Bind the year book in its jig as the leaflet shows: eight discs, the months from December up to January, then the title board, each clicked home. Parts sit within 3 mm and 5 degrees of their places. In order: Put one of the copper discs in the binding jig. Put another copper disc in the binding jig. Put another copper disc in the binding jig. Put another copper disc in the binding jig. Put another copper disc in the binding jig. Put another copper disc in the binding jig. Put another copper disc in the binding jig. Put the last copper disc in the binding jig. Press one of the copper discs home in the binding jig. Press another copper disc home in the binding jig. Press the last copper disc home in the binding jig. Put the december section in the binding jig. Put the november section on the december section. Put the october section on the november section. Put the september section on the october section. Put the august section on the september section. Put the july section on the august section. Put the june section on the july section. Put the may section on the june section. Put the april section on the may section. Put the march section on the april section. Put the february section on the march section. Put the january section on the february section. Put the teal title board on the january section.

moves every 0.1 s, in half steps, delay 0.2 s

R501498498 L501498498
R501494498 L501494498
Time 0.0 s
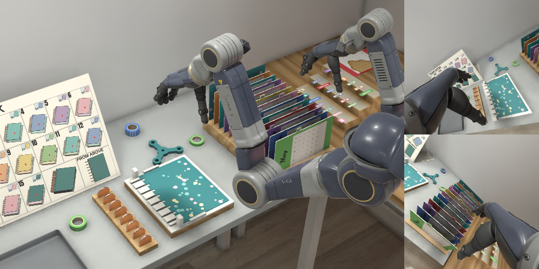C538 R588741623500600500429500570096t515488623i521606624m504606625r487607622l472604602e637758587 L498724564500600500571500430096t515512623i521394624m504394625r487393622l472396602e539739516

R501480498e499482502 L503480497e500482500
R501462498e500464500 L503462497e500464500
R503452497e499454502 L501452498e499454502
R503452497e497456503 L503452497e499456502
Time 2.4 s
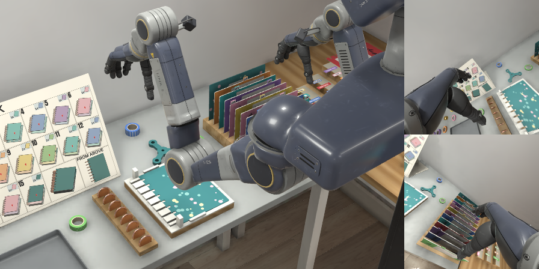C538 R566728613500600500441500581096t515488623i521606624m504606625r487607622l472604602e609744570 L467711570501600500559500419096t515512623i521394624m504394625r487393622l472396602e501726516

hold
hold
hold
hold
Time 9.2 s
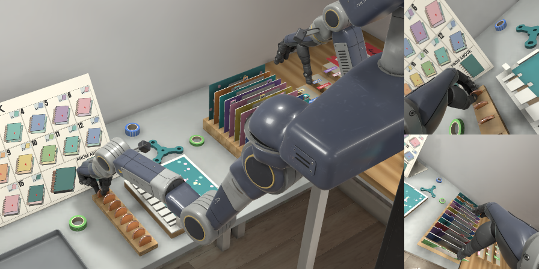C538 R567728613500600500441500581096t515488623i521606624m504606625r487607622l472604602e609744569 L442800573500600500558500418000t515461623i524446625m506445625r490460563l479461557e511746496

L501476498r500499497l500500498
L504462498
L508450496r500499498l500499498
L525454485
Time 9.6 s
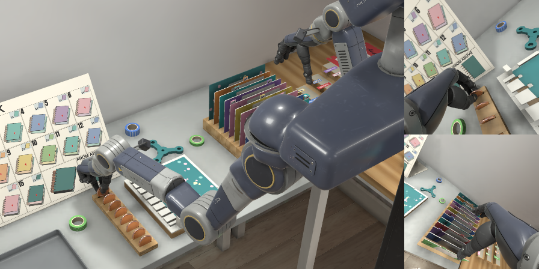C538 R567728613500600500441500581096t515488623i521606624m504606625r487607622l472604602e609744569 L442796573500600500558500419000t515461624i524446625m505445625r490460559l479461554e511746495

L552472465
L570488449r500499499l500499499
L578496442
L580500444498500499500
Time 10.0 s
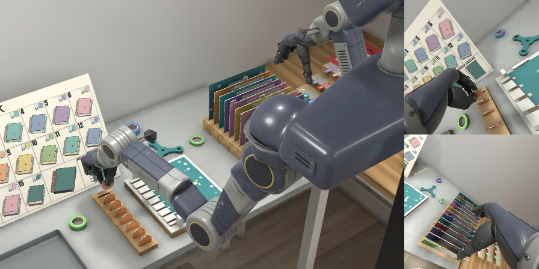C538 R567728613500600500441500581096t515488623i521606624m504606625r487607622l472604602e609744569 L450788568500600500558500419000t515461623i524446625m505445625r490459558l478460552e519751488

L578502445t502486495r500499499l500499499
L577502444
L578502442
L577502447
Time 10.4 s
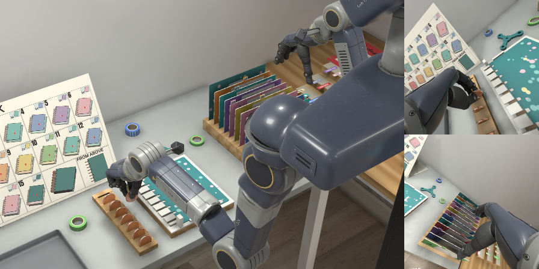C538 R567728613500600500441500581096t515488623i521606624m504606625r487607622l472604602e609744569 L467788555500600500558500419000t515461624i524446625m505445625r490458557l478458551e533756475

L575506455
L564512475
L548520501
L528518513
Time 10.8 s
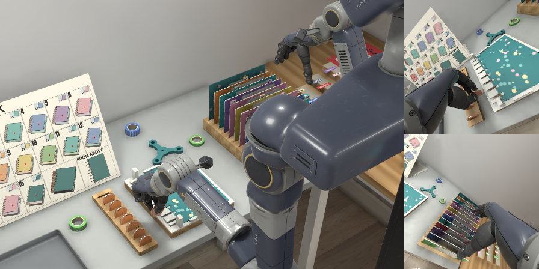C538 R567728613500600500441500581096t515488623i521606624m504606625r487607622l472604602e609744569 L484789544500600500558500419000t515461624i524446625m505445625r490458556l478458551e545756462

L512508507
hold
hold
hold
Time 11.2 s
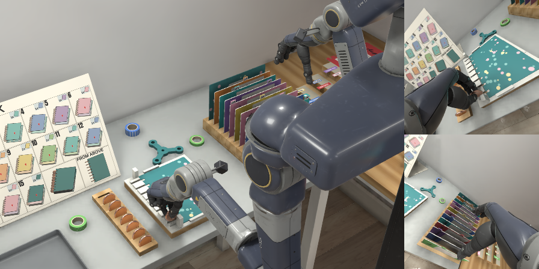C538 R567728614500600500441500581096t515488623i521606624m504606625r487607622l472604602e609744569 L489792546500600500558500419000t515461624i524446625m505445625r490458556l478458551e545756461

L498506499
L497512500
L494508498
L491502495
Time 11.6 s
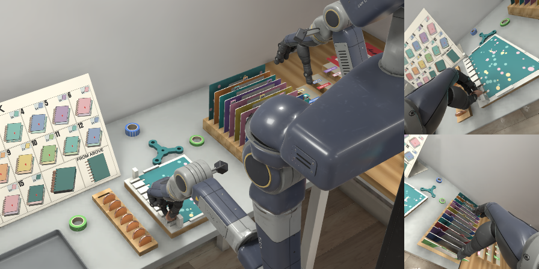C538 R567728613500600500441500581096t515488623i521606624m504606625r487607622l472604602e609744569 L489793546500600500558500419000t515461624i524446625m505445625r490458556l478458551e545756461

L489502494
L490500497
L494500501
L503500505
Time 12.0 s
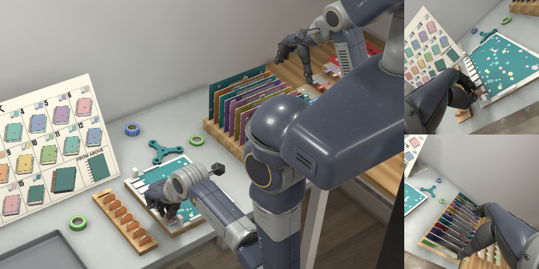C538 R567728613500600500441500581096t515488623i521606624m504606625r487607622l472604602e609744569 L487794546500600500558500419000t515461624i524446625m505445625r490458556l478458551e545756462

L508500509
L508500509
L510500500t501486495i498509496r499499499
L508502494
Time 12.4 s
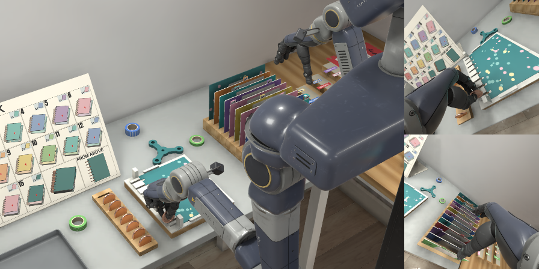C538 R567728613500600500441500581096t515488623i521606624m504606625r487607622l472604602e609744569 L487794547500600499558499419000t515461624i524446625m505445625r490458556l478458551e544756462

L504504493
L502502494
hold
hold
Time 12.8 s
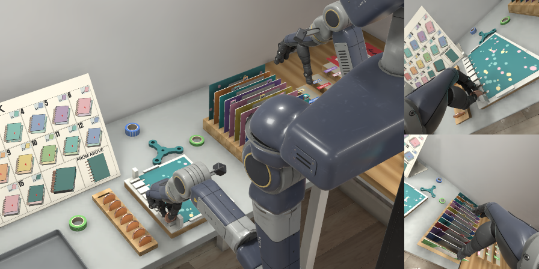C538 R567728613500600500441500581096t515488623i521606624m504606625r487607622l472604602e609744569 L488795547500600500558500419000t514461624i524447625m505445625r490457556l478458551e545756461

L501502498
hold
L501502498
hold
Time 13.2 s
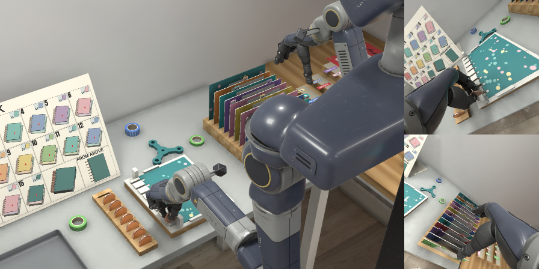C538 R567728613500600500441500581096t515488623i521606624m504606625r487607622l472604602e609744569 L488795547500600500558500419000t514461624i524447625m505445625r490457556l478458551e545756461

hold
hold
L500498500t501492498i499504499m500504499
L500496500t500499500i500501500m500501500
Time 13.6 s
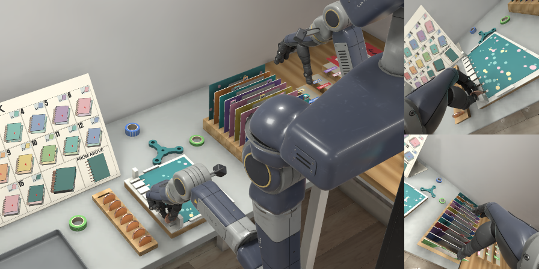C538 R567728613500600500441500581096t515488623i521606624m504606625r487607622l472604602e609744569 L488795547500600500558500419000t514461624i524447625m505445625r490457556l478458551e545756461

L500492500t500501500i500499500m500498500
L500488500t500502499i500497499m500497499
L500478500t500503499i500496499m500496499
L494472501i500497500
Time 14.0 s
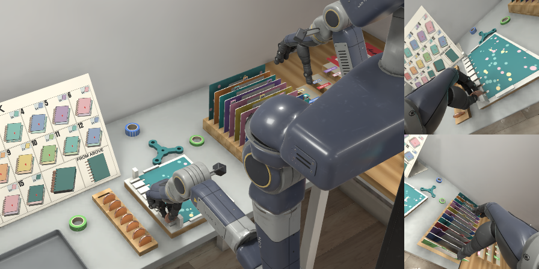C538 R567728613500600500441500581096t515488623i521606624m504606625r487607622l472604602e609744569 L488794547500600500558500419004t514463624i524445625m506444625r490457556l478458551e545756461

L471474507i500497501r500502502l500501502
L443480516t501501501m500499501r500501503l500501503
L424490531r500502507l501502506
L415500541i500499500m501499501l501501503
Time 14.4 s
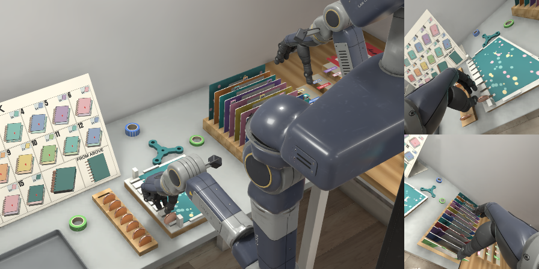C538 R567728613500600500441500581096t515488623i521606624m504606625r487607622l472604602e609744569 L482789549500600500558500419010t514466624i524441625m506441625r490459557l478459552e541757467

L412502547
L412500547r500500502l500500502
L414500546r500500502
L418506544t500501500r500500502
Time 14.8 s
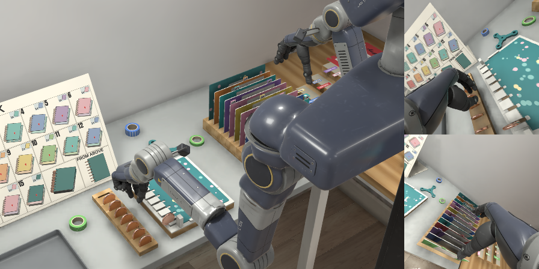C538 R567728614500600500441500581096t515488623i521606624m504606625r487607622l472604602e609744569 L462789560501600499558499419011t515466624i524440625m506440626r490460563l478460556e526754482

L436520531r500500502l501500502
L460532517
L483534505
L496528499l500501501
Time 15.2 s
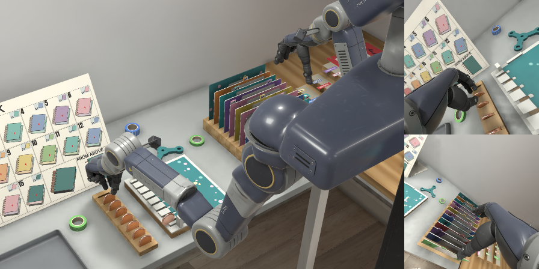C538 R567728613500600500441500581096t515488623i521606624m504606625r487607622l472604602e609744569 L448794567501600499558499419012t515467624i524440625m507440626r490460566l479460559e516750491

L503524497
L504520498
L504512498
hold
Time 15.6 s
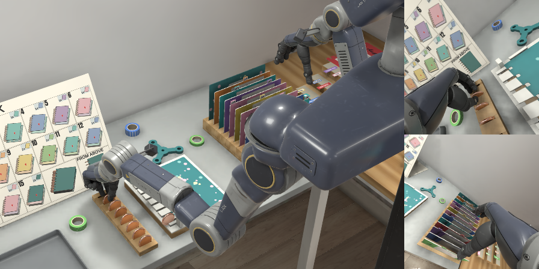C538 R567728613500600500441500581096t515488623i521606624m504606625r487607622l472604602e609744569 L447799567500600500558499419012t515467624i524440625m507440626r490460566l478461560e516750491

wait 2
Lt500495500i499505500m500506500
hold
Lt500495500i500505500m500506500
Lt500495500i500505500m500506500
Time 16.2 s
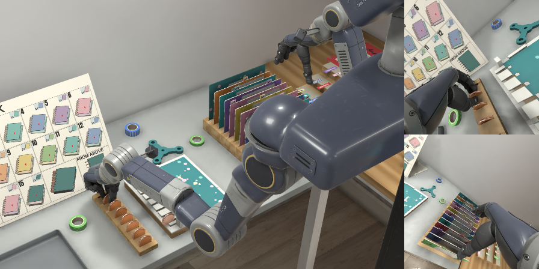C538 R567728613500600500441500581096t515488623i521606624m504606625r487607622l472604602e609744569 L447800567500600500558500419007t515465624i524442625m507443626r490460566l478461560e516750491

Lt500500499i500505500m500501499
Lt501493498i499502499m499504498l501500499
Lt502486495i498504497m499506496r500500497l501500497
Lt502480493i498506497m499508496
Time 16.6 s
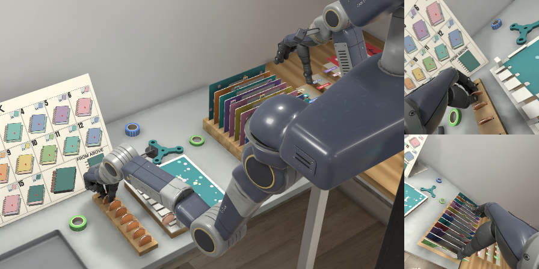C538 R567728613500600500441500581096t515488623i521606624m504606625r487607622l472604602e609744569 L447800567500600500558500419003t515464625i524447626m507446626r490460566l478461560e516750491

Lt502483494i499507497r500500497l501500497
L501496498t502483494i499508497m499509496r500500497l501499497
L501488498
L503476497r500500497l500500498
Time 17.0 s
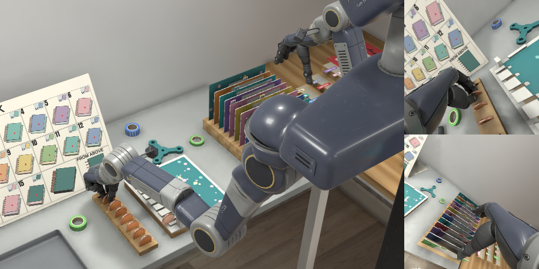C538 R567728613500600500441500581096t515488623i521606624m504606625r487607622l472604602e609744569 L447800567500600500558500419000t515461624i524446625m506446626r490460563l479461556e516750491

L505462497m500509495r500499497l500500498
L512446494
L535450482
L567474459r500499498l500499498
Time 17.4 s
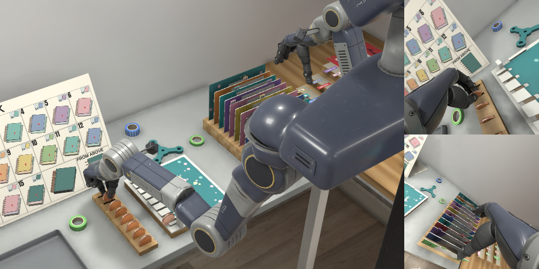C538 R567728613500600500441500581096t515488623i521606624m504606625r487607622l472604602e609744569 L448794567500600500558500419000t515461624i524446625m506447626r490460559l479460553e517750490

L588494443500500500500
L595500441
L595504443r500499499l500499499
L594506448
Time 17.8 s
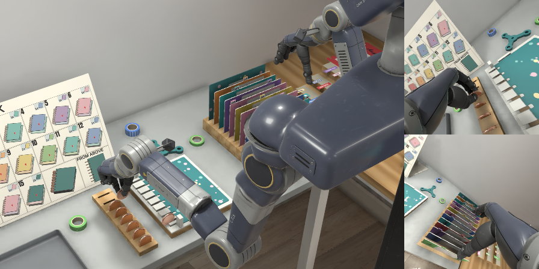C538 R567728613500600500441500581096t515488623i521606624m504606625r487607622l472604602e609744569 L463788558499600500558501419000t515461624i524446625m507447625r490459557l478459551e530756478

L581512468
L559522497
L537522512
hold
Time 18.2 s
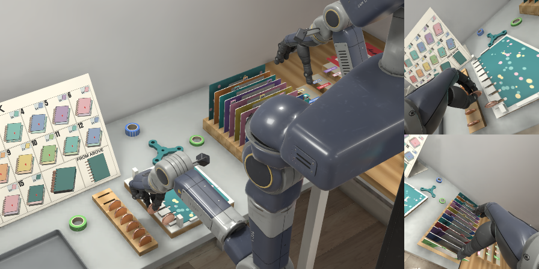C538 R567728613500600500441500581096t515488623i521606624m504606625r487607622l472604602e609744569 L481790549499600500558501419000t515461624i524446625m507447625r490458556l478459551e541756466

L504502501
hold
hold
L501504498
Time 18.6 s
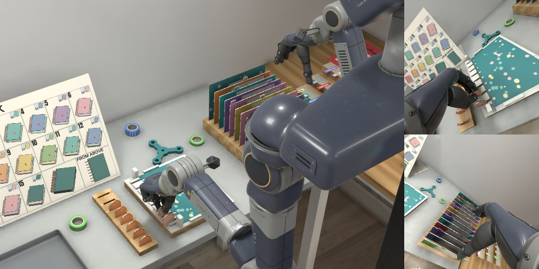C538 R567728614500600500441500581096t515488623i521606624m504606625r487607622l472604602e609744569 L484793551500600500558500419000t515461624i524446625m507447625r490458556l478459551e542756465

L500510500
L500508503
L503502505
L506502508
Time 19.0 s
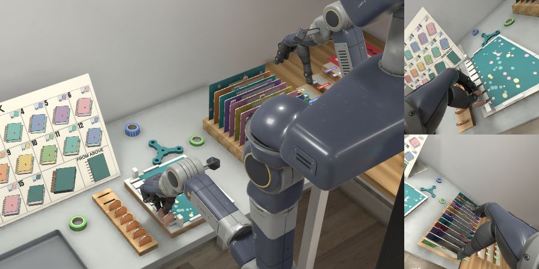C538 R567728613500600500441500581096t515488623i521606624m504606625r487607622l472604602e609744569 L484794551500600500558500419000t515461624i524446625m507447625r490458556l478459551e541756466

L506502508
L506502508
L506500508
L504498508
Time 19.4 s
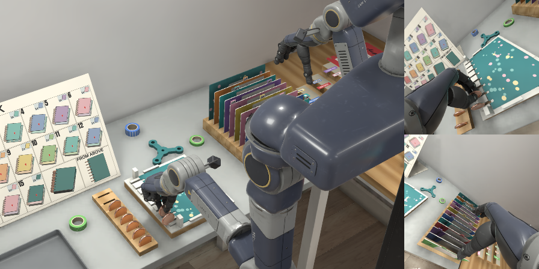C538 R567728613500600500441500581096t515488623i521606624m504606625r487607622l472604602e609744569 L485794553500600500558500419000t515461624i524446625m507447625r490458556l478459551e541757466

L505498507
L508502499
L508504494
L505504494
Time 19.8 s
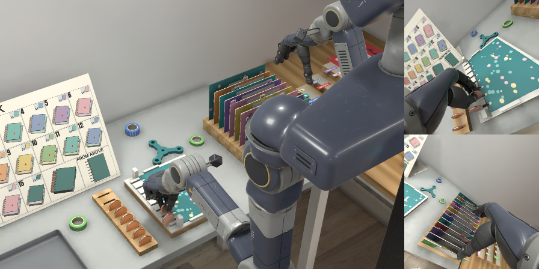C538 R567728613500600500441500581096t515488623i521606624m504606625r487607622l472604602e609744569 L486794554500600500558500419000t515461624i524446625m507446625r490458556l478459551e540757466

hold
hold
L501502496
L503504497
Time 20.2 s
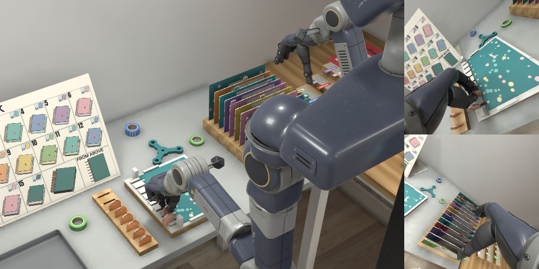C538 R567728613500600500441500581096t515488623i521606624m504606625r487607622l472604602e609744569 L487795554500600500558500419000t515461624i524446625m507446625r490458556l478459551e541756466

L501504498
hold
hold
hold
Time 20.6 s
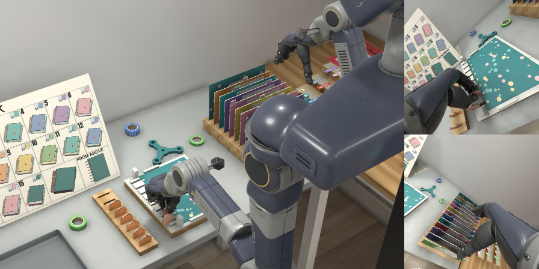C538 R567728613500600500441500581096t515488623i521606624m504606625r487607622l472604602e609744569 L487796553500600500558500419000t515461624i524446625m507446625r490458556l478459551e541756465

L501498498t500492497i499504498m499504498
L500496500t499500500i500501500m500501500
L500492500t500502500i500498500m500499500
L500488500t500502500i500497500m500497500
L500478500t500503500i500496500m500496500
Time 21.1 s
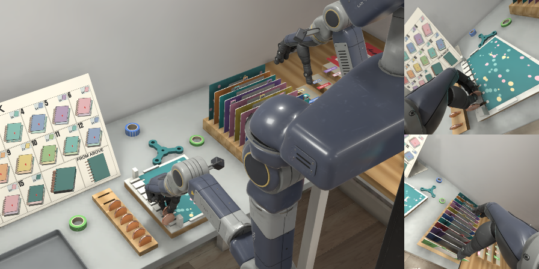C538 R567728613500600500441500581096t515488623i521606624m504606625r487607622l472604602e609744569 L487795554500600500558500419002t515463625i524446625m507446626r490458556l478459551e541756466

L494470501t500504500i500496500m500494500r500501502l500501501
L469472500t500502500m500496500r500503503l501502505
L439478502r500501506l500501504
L414490510r500501504l500501503
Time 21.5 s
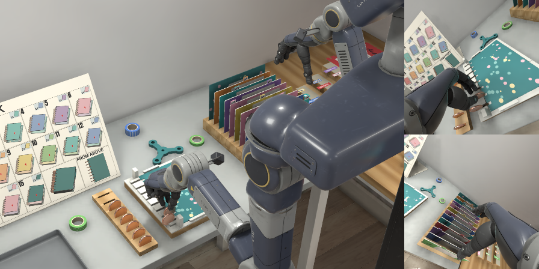C538 R567728613500600500441500581096t515488623i521606624m504606625r487607622l472604602e609744569 L486791554500600500558500419011t515467625i524441625m507440626r490458557l478459551e539757468

L401500520r500500503l500501504
L397502525r500500502l501501504
L403506521r500500502
L428520516r500500502
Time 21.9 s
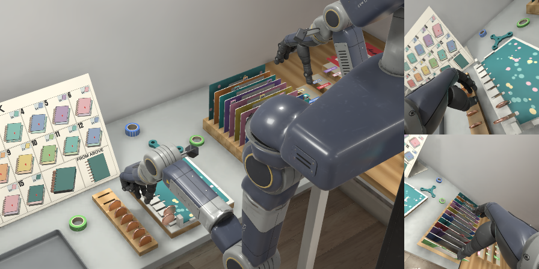C538 R567728613500600500441500581096t515488623i521606624m504606625r487607622l472604602e609744569 L466789558500600500558500419012t515467625i524440625m507439626r490460562l478461557e528755480

L456532510r500500502l500500501
L479534504r500500502
L496528499
L503524497
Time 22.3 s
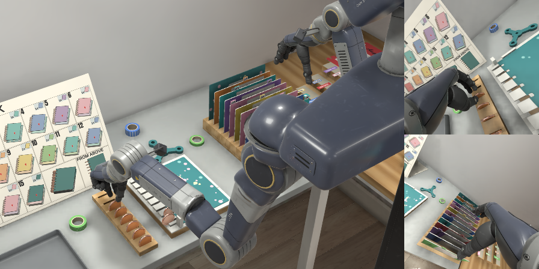C538 R567728613500600500441500581096t515488623i521606624m504606625r487607622l472604602e609744569 L452795561500600500558499419012t515467625i524440625m507439626r490460565l479461559e521752486

L504520498
L503510500
hold
hold
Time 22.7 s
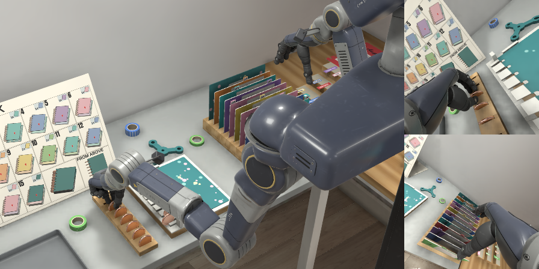C538 R567728613500600500441500581096t515488623i521606624m504606625r487607622l472604602e609744569 L452800561500600500558500419012t515467625i524440625m507439626r490460566l479461559e521753486

Lt500495500i500504500m500505500
Lm500506500
Lt500494500i500505500m500506499
Lt500495500i499505500m500506499
Lt500500499i499505500m500501499
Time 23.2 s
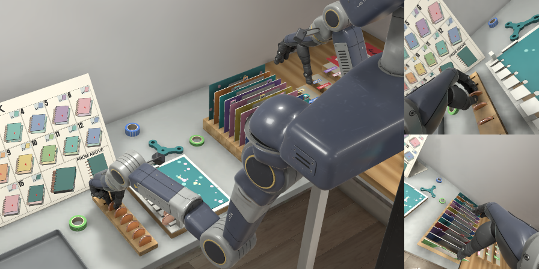C538 R567728613500600500441500581096t515488623i521606624m504606625r487607622l472604602e609744569 L452800561500600500558500419004t515463625i524444625m507444626r490460566l479461559e521753486

Lt501494498i499502499m499503499
L503496497t501487495i499503498m499505497r500499498l500499498
L503484497t502480493i498506497m499508496r500500497l501500497
L503470497i498507497l501499497
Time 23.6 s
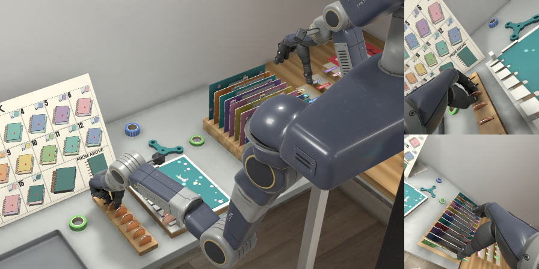C538 R567728613500600500441500581096t515488623i521606624m504606625r487607622l472604602e609744569 L452800561500600500558500419002t515463625i524446626m506446625r490460566l479461559e521753485

L508452496i498508497r500500497l501499497
L523442493t502483494r500500497
L556462481l500500498
L588488468r500500497l500500498
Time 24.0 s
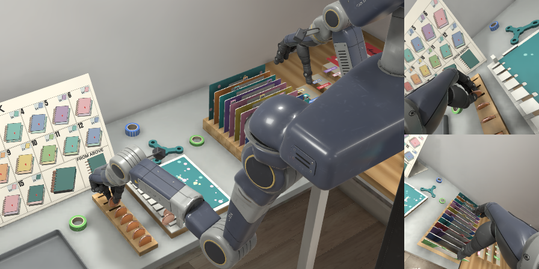C538 R567728613500600500441500581096t515488623i521606624m504606625r487607622l472604602e609744569 L453792561500600500558500419000t515460624i523445625m506446625r490460562l479460555e522753485

L602502464
L596508470r500499497l500499498
L573516493
L548522514
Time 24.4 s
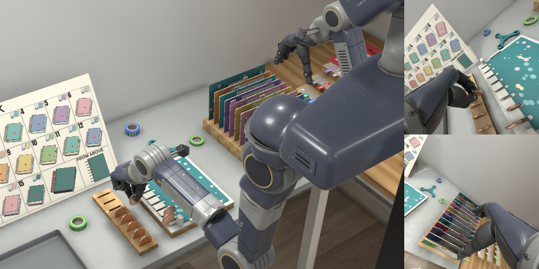C538 R567728613500600500441500581096t515488623i521606624m504606625r487607622l472604602e609744569 L472789554499600500558500419000t515460624i523445625m506446625r491460559l479460553e536756473

L524516515t501484493r499499499l500499499
L507506504
hold
Lt501484494r500499499
